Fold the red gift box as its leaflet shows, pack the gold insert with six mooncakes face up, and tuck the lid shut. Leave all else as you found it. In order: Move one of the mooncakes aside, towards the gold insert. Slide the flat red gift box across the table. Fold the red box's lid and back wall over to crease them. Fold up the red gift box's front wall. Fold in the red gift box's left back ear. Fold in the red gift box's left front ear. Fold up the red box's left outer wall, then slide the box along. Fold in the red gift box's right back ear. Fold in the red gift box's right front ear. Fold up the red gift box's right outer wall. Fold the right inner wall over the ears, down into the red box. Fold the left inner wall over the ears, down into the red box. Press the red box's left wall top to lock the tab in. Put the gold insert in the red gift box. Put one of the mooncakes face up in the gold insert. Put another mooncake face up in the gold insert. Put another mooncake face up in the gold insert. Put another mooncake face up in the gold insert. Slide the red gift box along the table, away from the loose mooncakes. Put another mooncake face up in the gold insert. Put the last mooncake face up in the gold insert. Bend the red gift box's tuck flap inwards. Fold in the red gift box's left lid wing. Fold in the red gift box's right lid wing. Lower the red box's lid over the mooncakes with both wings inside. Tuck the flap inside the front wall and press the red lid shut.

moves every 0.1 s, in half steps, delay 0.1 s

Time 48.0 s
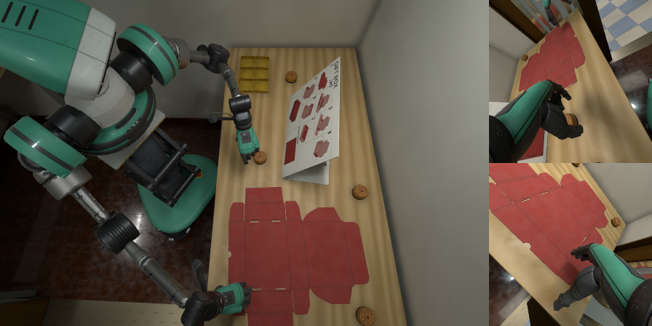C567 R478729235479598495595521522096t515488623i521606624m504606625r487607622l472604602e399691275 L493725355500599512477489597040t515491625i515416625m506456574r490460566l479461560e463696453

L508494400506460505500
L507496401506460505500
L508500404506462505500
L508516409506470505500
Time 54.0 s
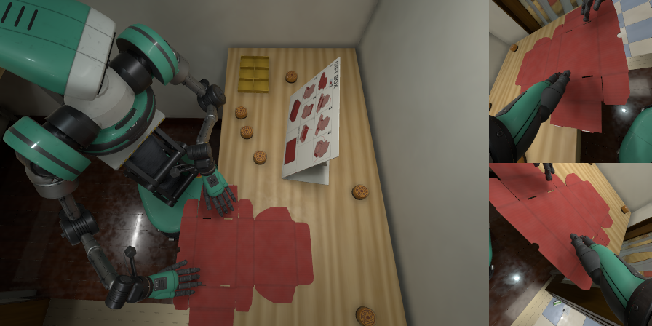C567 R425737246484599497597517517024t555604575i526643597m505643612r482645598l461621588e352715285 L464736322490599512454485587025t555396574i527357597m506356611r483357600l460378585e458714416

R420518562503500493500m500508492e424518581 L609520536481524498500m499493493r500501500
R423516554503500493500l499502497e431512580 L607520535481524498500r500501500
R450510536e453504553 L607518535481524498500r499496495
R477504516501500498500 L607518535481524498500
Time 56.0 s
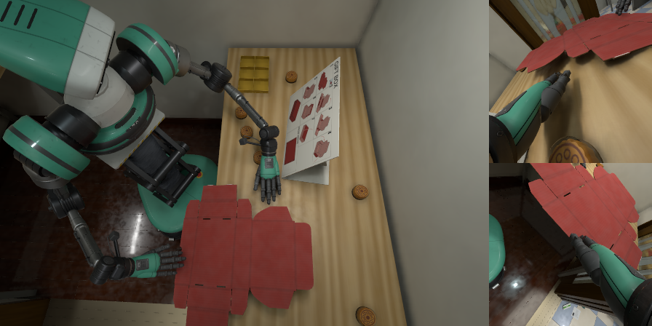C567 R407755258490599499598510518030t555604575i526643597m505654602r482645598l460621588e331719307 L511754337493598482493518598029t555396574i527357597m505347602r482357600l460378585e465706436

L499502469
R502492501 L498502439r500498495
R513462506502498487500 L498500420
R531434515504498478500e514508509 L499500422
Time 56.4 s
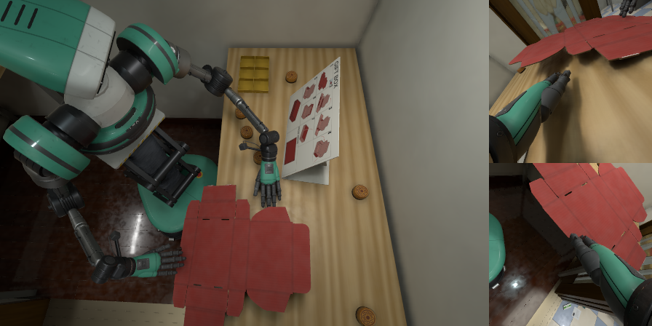C567 R407755259490600498598510518030t555604575i526643597m504653602r482645598l460621588e331719308 L510754330492598482493518598029t555396574i527357597m505346602r482355597l460378585e465706431

R557448534505498476500e527514517 L500498449r500499500
R580486551505496480500 Lr500502503
R592512562504494482500 Lr500502503
R594516563504494482500 Lr500501501
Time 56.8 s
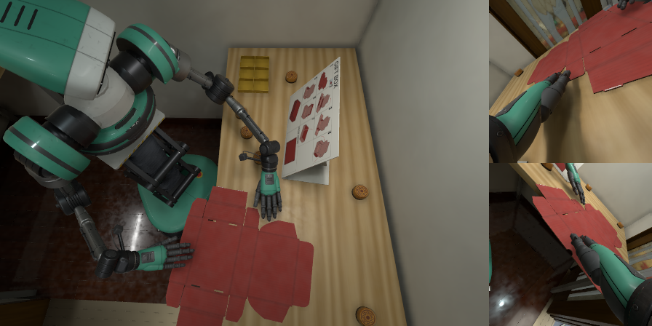C567 R420748266506600502598494521030t555604575i526643597m504653602r482645598l460621588e335721311 L510754321492598482493517598030t555396574i527357597m505346601r482356597l460378585e467707422

R595516561504494482500e526508506 L500500500
R591518556504494482500e524506500 Lr500499500
R570530544502496486500e514502498 Lm499501501
R545542530502498490500e499498493
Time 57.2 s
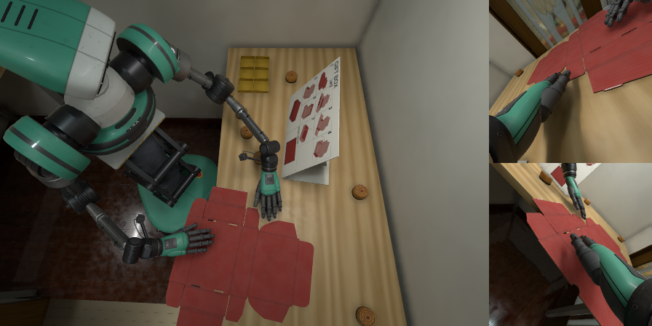C567 R438751278517598505595482524030t555604575i526643597m504653602r482645598l460621588e341723313 L510754321492598482493517598030t555396574i527357597m505346601r482355597l460378585e467707422

R514554513e486496491
R495556502
R487544498r500499500 Lm500501501
Ri501498503m500495507r500496504
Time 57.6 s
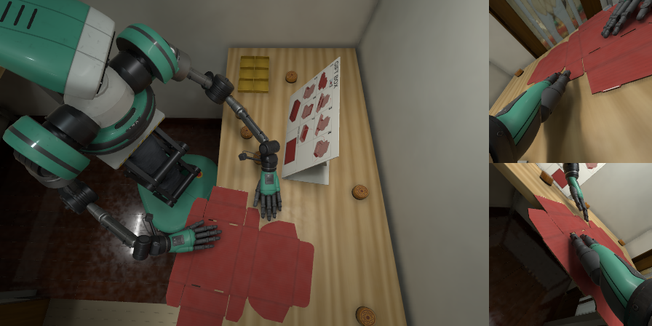C567 R442758280524597506594476524035t555604575i526647591m504659595r482649592l460622586e340723312 L510754321492598482493517598029t555396574i527357597m504347602r482355597l460378585e467707422

Ri501495507m501493510r500495506l500500499 Lm501500500
Ri501493509m501492511r500494508
Ri501495507m501493510r500493509
Ri501494508m501492510r500493509l500500499
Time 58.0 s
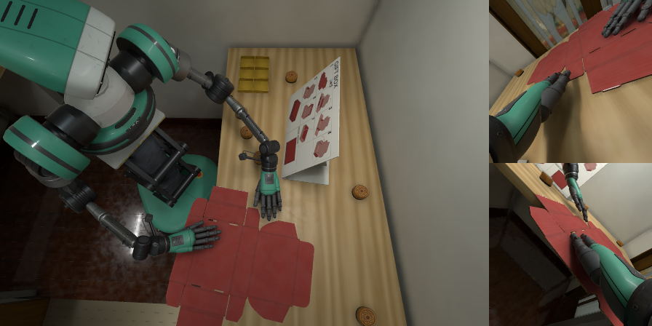C567 R442759280526596506593474524035t555604575i526648591m504659595r482649592l460623585e339723313 L510754321492598482493517598029t555396574i527357597m505347602r482355597l460378585e467707422

Ri501493508m501491511l500500498
Ri501493509m501491511r500493509l500500498 L504502497
Ri501493508m501491511r500493509l500500497
Ri501493509m501490511r500493508
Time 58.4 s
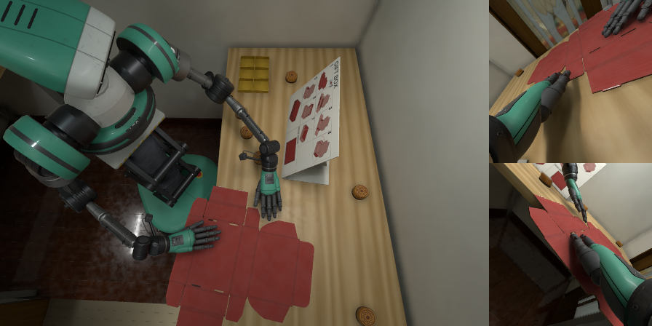C567 R442759280527596506593473524034t555604575i527647593m504657597r482648594l460622586e339723313 L511754321492598482493517598029t555396574i527357597m505347602r482355597l460378585e467707422

Ri501492508m501490511l500501497 Lm499500501
Ri501492508m501489511r500492508l500501500
Rm500490510l500501500
R489530499i501491509m500490510r500492508l500499502 L505498485502504501500m500501500
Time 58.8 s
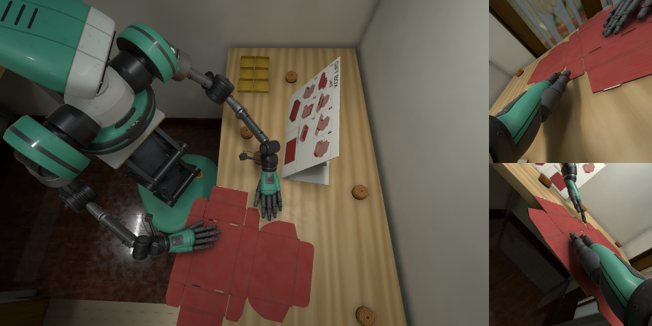C567 R443758280527596506593472524032t555604575i527644595m505656600r483646597l460623584e339723313 L511754321492598482493517598030t555396574i527357597m504346602r482355597l460378585e467707421

Rm500491509r499493506 L513492459501514503500
Ri501491509m501493506r499494505 L519486441500520504500
Rm501492507 L521484432502524505500
Rm501494504r499495504 L520484430502524505500m499497496
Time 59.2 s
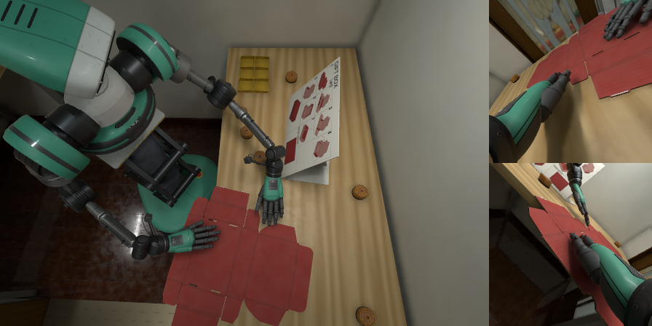C567 R442758280528596505593472524032t555604575i527644595m504656599r482646597l460623585e339723314 L513752314489598483502518598028t555396574i527357597m505350607r482355598l460378585e470705413

Rr500493505 L522484431502524505500m499496495
Rm501493506 L507476448502522505500m500497496
Ri500490510m501492508 L482464474501522507500
R491526500499498517500i500490511m501492509 L461464497502520505500m500497496
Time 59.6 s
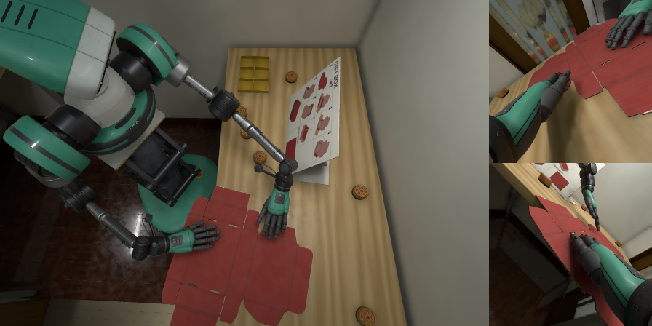C567 R442759280527596506593472524032t555604575i527645594m504656596r483646594l460623585e339723314 L514748302482597486518517597028t555396574i527357597m504349606r482355598l460378585e474695392

Rm501491510r499493508 L447474508501518503500
Rm501491511 L440490514501512503500
Ri500489512r499492509 L439504517
Ri500488513m501490512 L439512522503500495500
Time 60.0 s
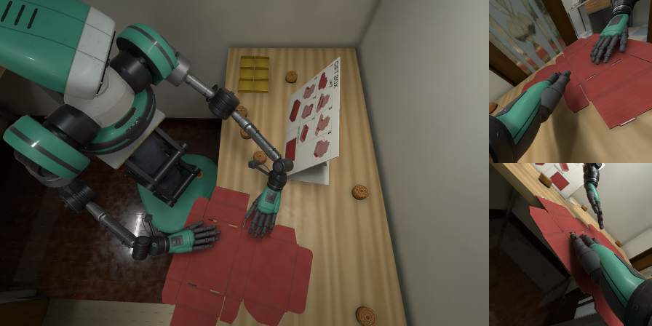C567 R442759280527596506593472524032t555604575i527645594m504656597r482646594l460623585e339723313 L504743304479597489528517594028t555396574i527357597m504350606r482355598l460378585e474697396

Rr500492509 L441510527505498480500
Ri500487514r500492509 L443510526507498470500
Ri500487513m502490512r500492510 L448514522508498473500
Ri500488512m502490512r500490511 L459514512508498484500
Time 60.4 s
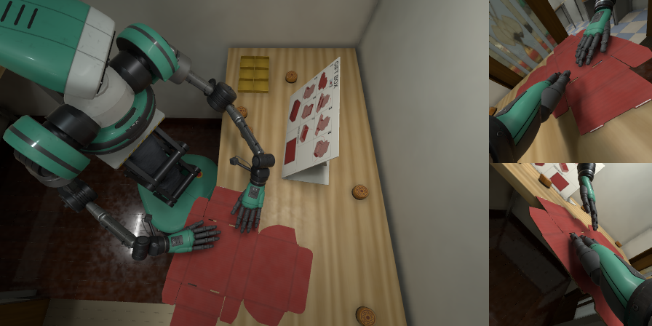C567 R442758280528596506593472524032t555604575i527645596m504655599r482645596l460623585e339723313 L492745310493599492529510595028t555396574i527357597m504349606r482355598l460378585e470704409

Rm502489512r500491510 L481508502505500494500
Ri500488512m502487513r500492509 L512500494500500504500
L541490484491502518500
Rm502487513 L560486476489502528500
